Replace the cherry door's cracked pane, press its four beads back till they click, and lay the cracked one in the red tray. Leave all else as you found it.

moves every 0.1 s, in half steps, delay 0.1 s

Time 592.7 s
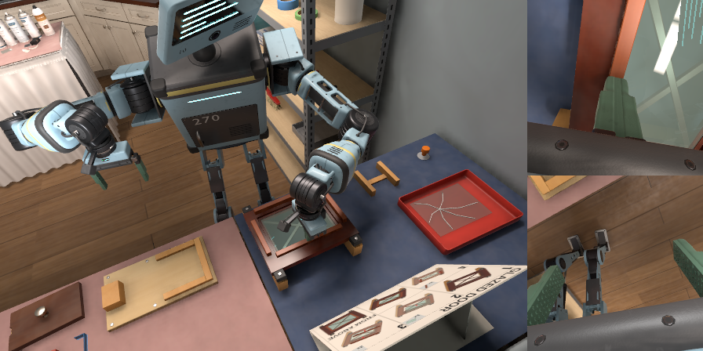C547 R380663398500600499402500482110e310629426 L509708372500600500460500592000e552662436

hold
hold
L500500500500500500524
hold
hold
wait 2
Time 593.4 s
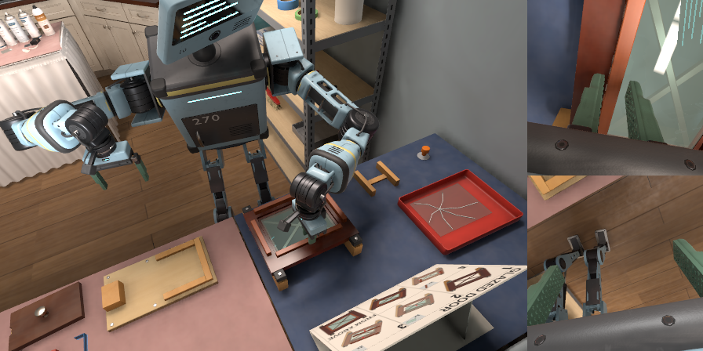C547 R380663398500600499402500482110e310629426 L509707372500600500460500592024e552662436

hold
L500506502
L500518502
L500520500500500500476e502502500
hold
L500502500
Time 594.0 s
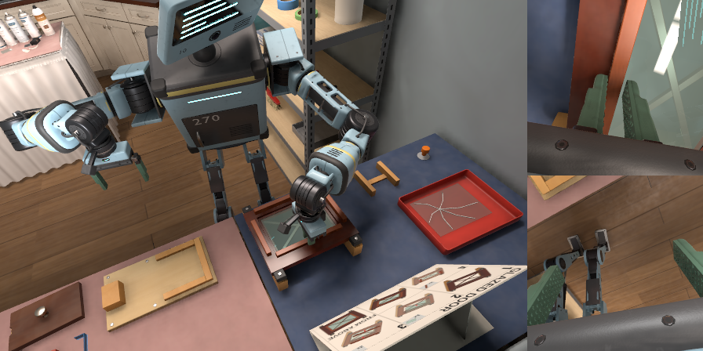C547 R380663398500600499402500482110e311629425 L509710372500600499460501592014e552662436

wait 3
L500496500
L500492500
hold
hold
L500492500500500500521
hold
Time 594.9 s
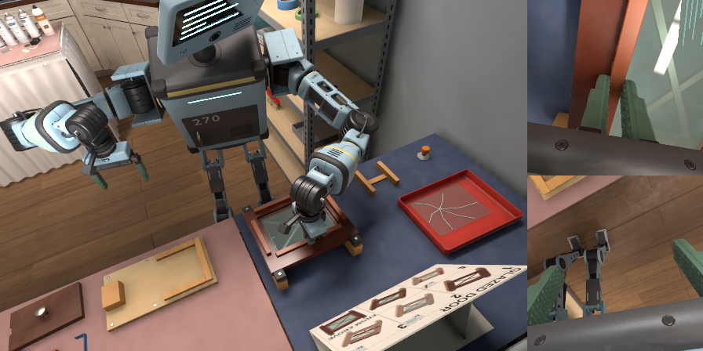C547 R380663398500600499402500482110e311629425 L509710372500600500460500592013e552662436

hold
hold
L500496502
L497466506
L493436515
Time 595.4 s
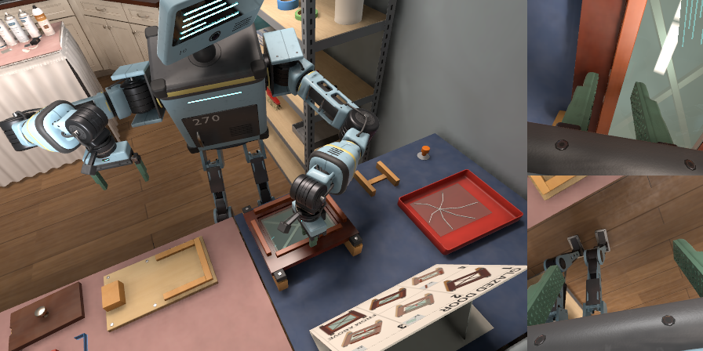C547 R380663398500600499402500482110e311629425 L509709372500600500460500592034e552661436

L481442543
L470462572e525490520
L463476587e531480523
L461484591e527480521
L460488593e523482518
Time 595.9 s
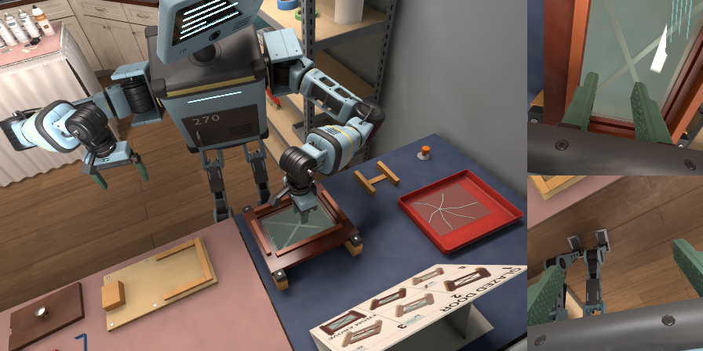C547 R380663398500600499402500482110e310629426 L503696386500600499460501592034e558656439

L460488593e518478513
L464488585e511484508
L468490574
L481494543
hold
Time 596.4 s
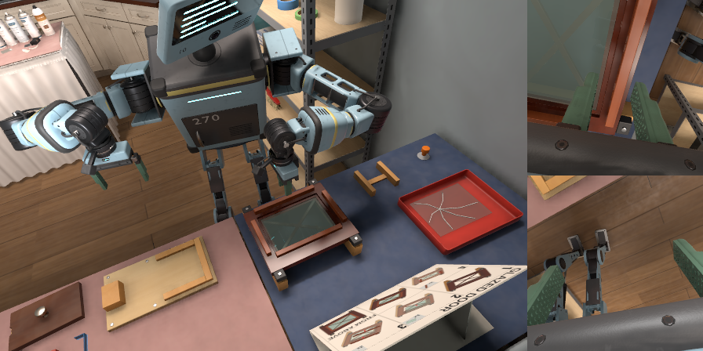C547 R380663398500600499402500482110e310629426 L493693410500600499460501592034e562652442

hold
hold
L500526500
L498552500
L498562500
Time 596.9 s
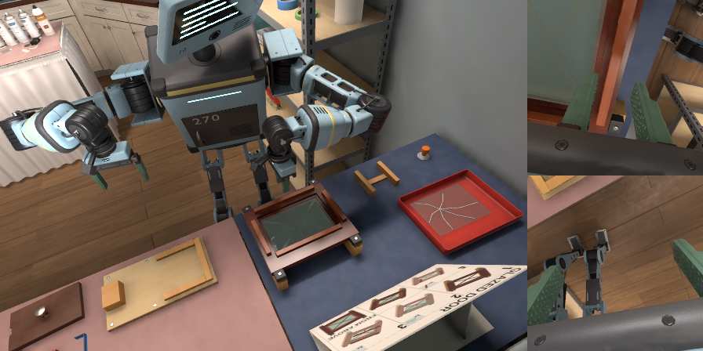C547 R380663398500600499402500482110e310629426 L492694411500600500460500592034e562654443

L500558500
L500546500
L500532500
L500516500
L500504500
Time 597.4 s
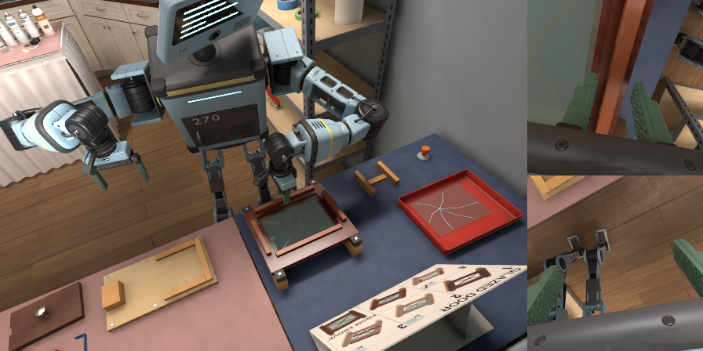C547 R380663398500600499402500482110e310629426 L492708411500600500460500592034e561661445

hold
L500498500500500500466
hold
L500500500
hold
